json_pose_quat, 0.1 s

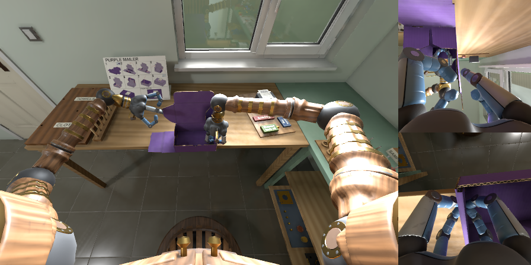R 617 -91 840, 0 0 -100, 75 66 0, 12, tips 0 -19 171, 13 1 170, 4 12 169, -12 -5 169. L 711 199 972, 14 -86 -50, 67 45 -59, 14, tips 0 0 179, 34 0 132, 0 -34 132, -34 0 132. Base. Head 0 52. Camera 110 2 1561, 61 0 -79, 0 -100 0
{"right": {"position": [0.617, -0.091, 0.840], "rotation": [0.001, -0.412, -0.911, -0.001], "gripper": 0.012, "thumb": [0.000, -0.019, 0.171], "index": [0.013, 0.001, 0.170], "middle": [0.004, 0.012, 0.169], "ring": [-0.012, -0.005, 0.169]}, "left": {"position": [0.711, 0.199, 0.972], "rotation": [0.238, 0.283, 0.818, -0.441], "gripper": 0.014, "thumb": [0.000, 0.000, 0.179], "index": [0.034, 0.000, 0.132], "middle": [0.000, -0.034, 0.132], "ring": [-0.034, 0.000, 0.132]}, "base": [0.000, 0.000, 0.000], "head": [-0.001, 0.907]}

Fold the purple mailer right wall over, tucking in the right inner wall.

{"right": {"position": [0.618, -0.091, 0.833], "rotation": [0.000, -0.415, -0.910, 0.002], "gripper": 0.000, "thumb": [0.000, -0.007, 0.164], "index": [-0.007, 0.000, 0.156], "middle": [0.000, -0.008, 0.156], "ring": [0.004, 0.000, 0.157]}, "left": {"position": [0.693, 0.188, 0.972], "rotation": [0.242, 0.281, 0.818, -0.439]}, "head": [-0.003, 0.907]}
